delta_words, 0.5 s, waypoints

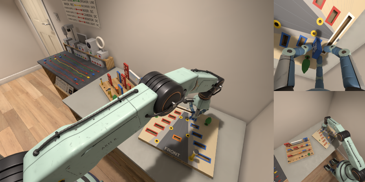R 337 607 463, 3 100 7, 50 -7 86, 34, tips 0 -32 146, 19 11 146, -18 11 146. Base. Camera 683, -2 67 74, 100 3 0

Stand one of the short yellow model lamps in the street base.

R left 1 up 10 away 1 open 4t500504500i504503500m495503500
